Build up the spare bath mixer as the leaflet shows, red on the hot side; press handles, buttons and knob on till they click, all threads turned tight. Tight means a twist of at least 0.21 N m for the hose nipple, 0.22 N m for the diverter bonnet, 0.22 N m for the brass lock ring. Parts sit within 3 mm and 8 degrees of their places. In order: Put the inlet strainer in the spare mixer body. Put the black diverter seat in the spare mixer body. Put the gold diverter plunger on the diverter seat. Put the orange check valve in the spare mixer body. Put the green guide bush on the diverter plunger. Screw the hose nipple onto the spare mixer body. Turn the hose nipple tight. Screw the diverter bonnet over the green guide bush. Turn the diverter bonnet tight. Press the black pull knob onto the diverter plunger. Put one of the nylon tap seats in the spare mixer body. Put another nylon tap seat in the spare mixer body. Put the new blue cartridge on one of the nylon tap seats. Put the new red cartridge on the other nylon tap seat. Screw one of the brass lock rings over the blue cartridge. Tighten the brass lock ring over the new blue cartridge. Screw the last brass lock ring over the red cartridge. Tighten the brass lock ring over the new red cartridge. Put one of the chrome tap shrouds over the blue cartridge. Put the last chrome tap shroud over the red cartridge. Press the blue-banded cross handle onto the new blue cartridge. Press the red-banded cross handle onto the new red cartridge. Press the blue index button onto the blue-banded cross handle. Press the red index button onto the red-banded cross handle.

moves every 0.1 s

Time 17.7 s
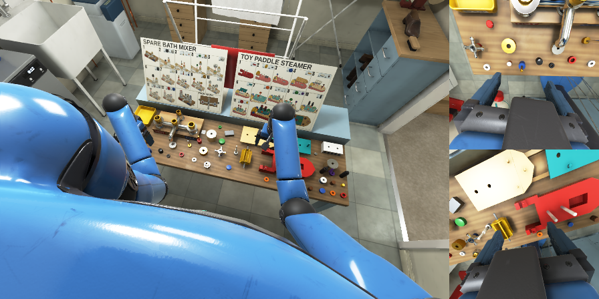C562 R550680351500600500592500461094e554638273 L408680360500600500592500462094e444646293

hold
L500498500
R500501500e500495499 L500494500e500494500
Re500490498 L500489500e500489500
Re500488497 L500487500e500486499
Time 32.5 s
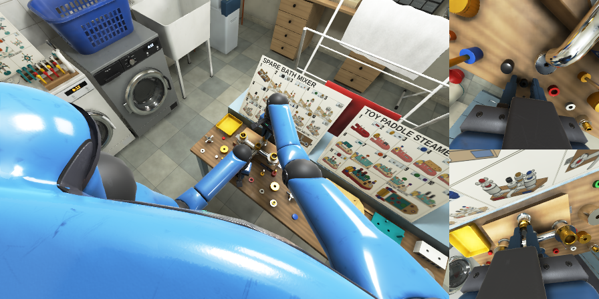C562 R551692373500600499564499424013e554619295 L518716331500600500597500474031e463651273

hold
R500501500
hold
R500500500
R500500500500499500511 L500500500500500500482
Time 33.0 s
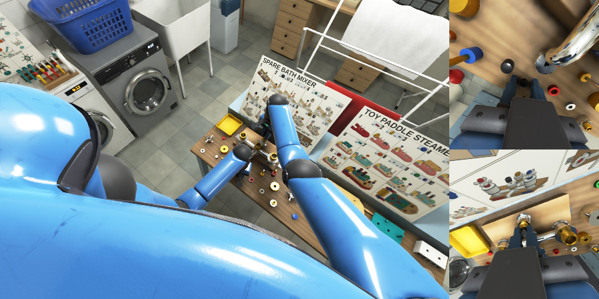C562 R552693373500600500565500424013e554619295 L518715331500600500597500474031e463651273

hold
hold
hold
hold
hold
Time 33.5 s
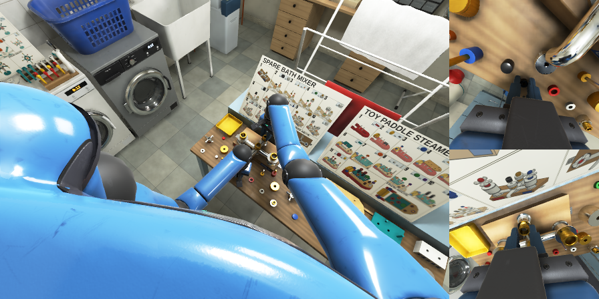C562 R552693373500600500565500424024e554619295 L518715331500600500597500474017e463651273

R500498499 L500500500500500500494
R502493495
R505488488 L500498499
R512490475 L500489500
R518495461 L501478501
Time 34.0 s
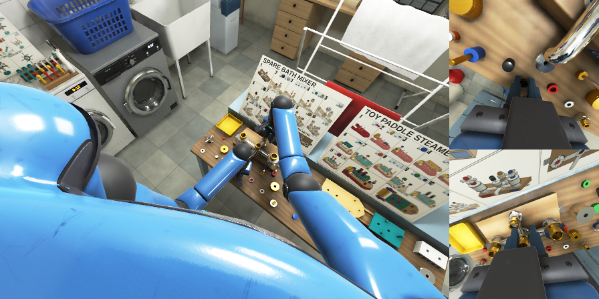C562 R555689365500600500565500424024e556627287 L518712331500600500597500474017e463651273

R522497454 L504467504
R522498452 L508459509
R523498452 L515462519
R523499452 L522469529
R523499452 L527476536
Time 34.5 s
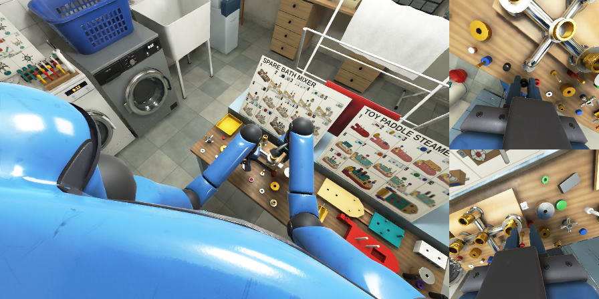C562 R568687339500600500565500424024e560643263 L526693342500600500597500474017e471649282

R523499451 L530483539500501500500
R523499451 L530489539
R521499454 L528494536
R517499463 L523498529
R512499475 L515501520
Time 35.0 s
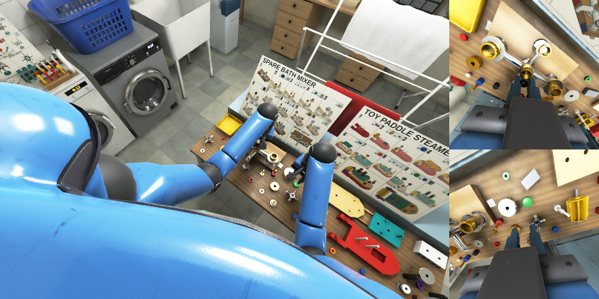C562 R578687316500600500565500424024e560649242 L541689360500600500596500473017e487639301

R506499487 L507502510
R501500496
hold
hold
L500502499
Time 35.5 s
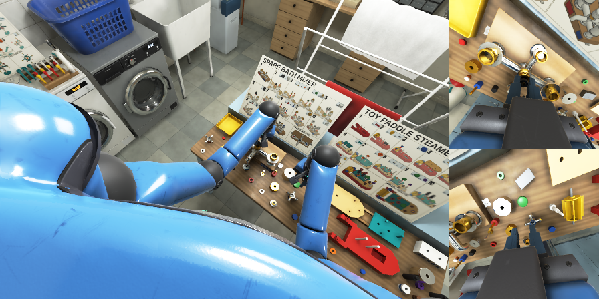C562 R580687314500600500565500424024e561650240 L542690362500600500596500473017e489638302

L501504498
L501504498
L500503499
L499503500
L499504500
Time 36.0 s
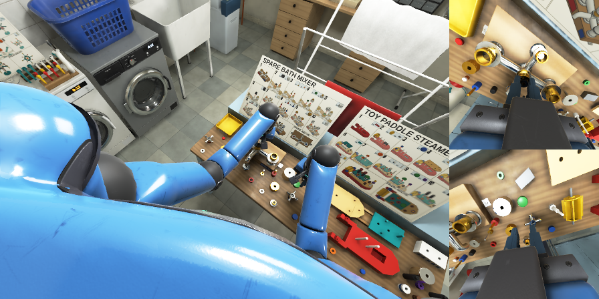C562 R579687314500600500565500424024e560650240 L542692361500600500596500473017e489638302

hold
hold
hold
R500499500500501500497 L500500500500501500511
R500499500500501500497
L500499500500500500500
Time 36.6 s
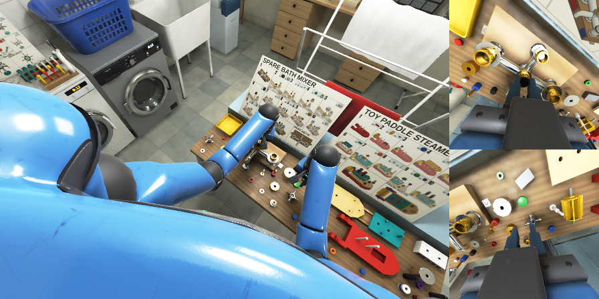C562 R579686314500600500565500424024e560650240 L542693361500600500596500472026e488638302

hold
R496502502 L498496499
R489505506500499500497 L495490499
R480508511 L484489497
R471511516500499500500 L469492494
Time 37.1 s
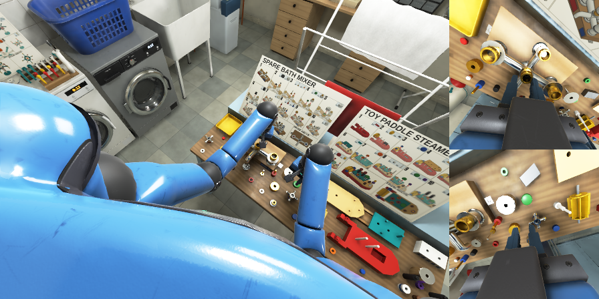C562 R576688316500600499565499424021e560650241 L540690361500600500596500472028e486639301

R465514520 L458496492
R462515522501498500500 L455498492
R462515521 L454498491
R464514520501499501500 L453498491
R470512517500499501500 L453498491
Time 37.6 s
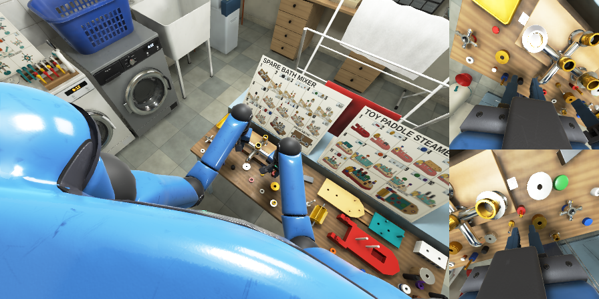C562 R555697328500600500567499426021e557648249 L514687356501600500596499472028e472647290

R478509513 L453498490
R487505508 L453498491
L454498491
L461499492
L472499494
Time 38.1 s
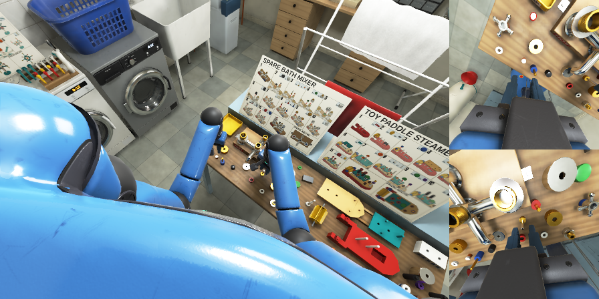C562 R548700332500600499567500426021e555647253 L490687351501600500596499472028e462650279

L484499497
L493500499
hold
hold
hold
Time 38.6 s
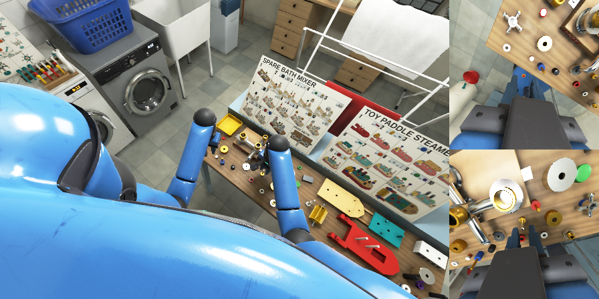C562 R548700332500600499567500426021e555647252 L485686350500600500596500472028e461650277

R498506501500499500500
R498514502500498500500
R499520502
R499522501
R499520501
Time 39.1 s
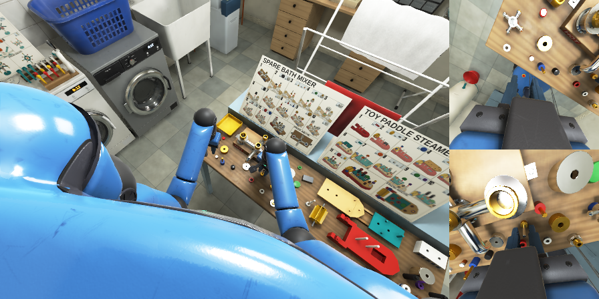C562 R548708333500600499569499427021e555647253 L485686350500600500596500472028e461650277

R500515500
R500508500
hold
hold
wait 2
R500500499500500500479
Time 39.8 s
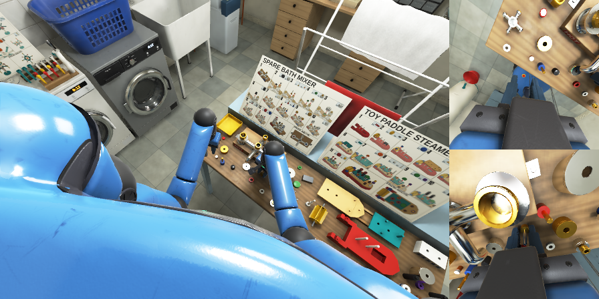C562 R547712333500600499569500427021e554647254 L485686350500600500596500472028e461650277

hold
R500499500
hold
hold
hold
R500494500 L502503501500497500500
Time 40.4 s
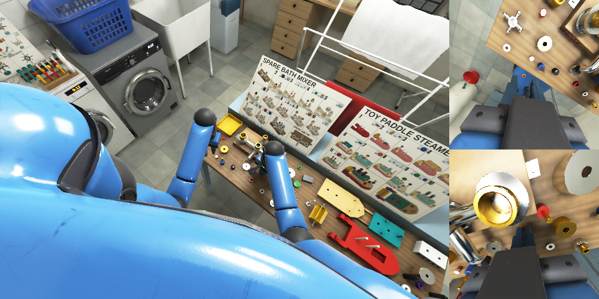C562 R548712333500600499569500427005e554647254 L485686350500600500596500472028e461650277

R500483501501500500500 L505509503500493500500
R499472506 L508517505500489500500
R497462515 L511526507500484500500
R495459525500499500500 L511531507500482500500
R493463535 L510532507500484500500
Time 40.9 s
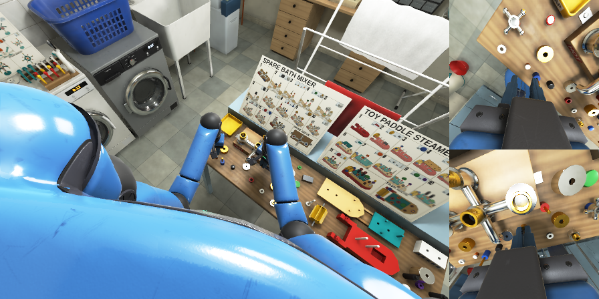C562 R546696340500600501569501428005e554644260 L490698353500600500600500496028e462650280

R491469541 L507527505500489500500
R490473544500499500500 L504520503501494500500
R491484538500498500500 L502512501
R494498526
R497505514 L500500499500500499500
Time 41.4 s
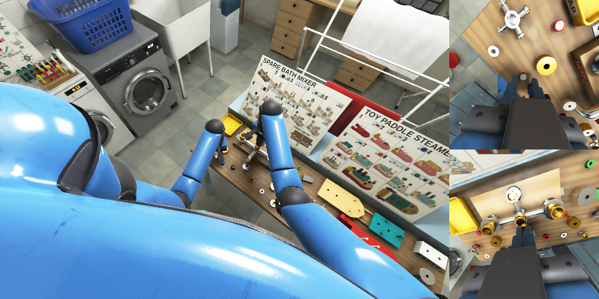C562 R542685359500600500571500429005e551633280 L492707354499600500600501507028e463650280

R499503505
hold
hold
hold
R501503501 L499506501
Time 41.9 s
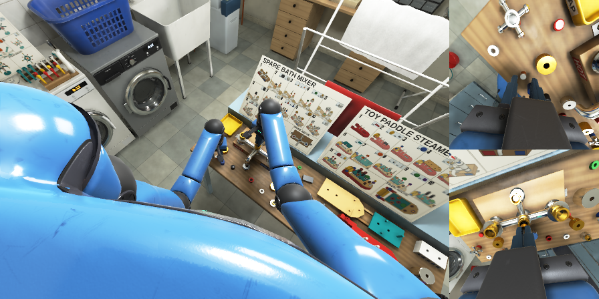C562 R541686361500600500571501429005e550632281 L492707355500600500600500507028e462650280

R501506501 L498512501500499500500
R501507501 L498513501
R500507500 L499511500
R500507499 L500506500
R500507500 L500502500
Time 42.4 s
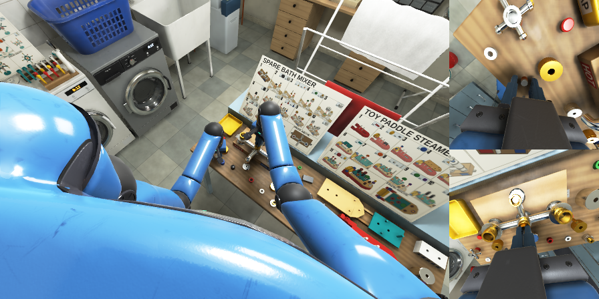C562 R542690361500600500571500429005e551632282 L491713355500600500600500508028e463650281

R500507500
R500505500
hold
hold
R500500500500500500526 L500500499500500500481
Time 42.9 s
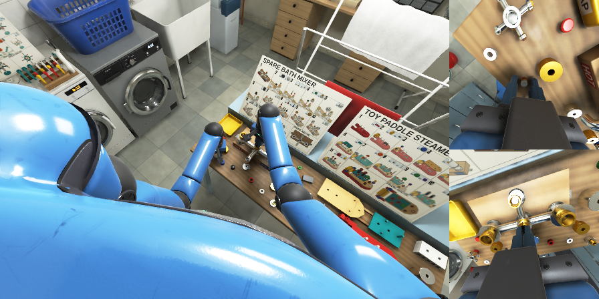C562 R542692361500600500571500429005e551632281 L491713355500600500600500508028e463650281

hold
hold
hold
L500499500
hold
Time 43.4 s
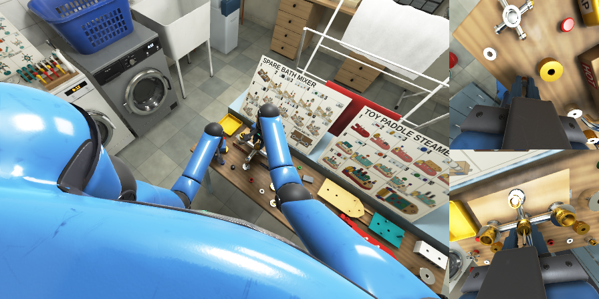C562 R542692361500600500571500429031e551632282 L491713355500600500600500508013e462650280

hold
hold
R500498500 L500500500500500500496
R500491500 L500500500500500500504
R500482500 L500498501
R501477499 L502490502
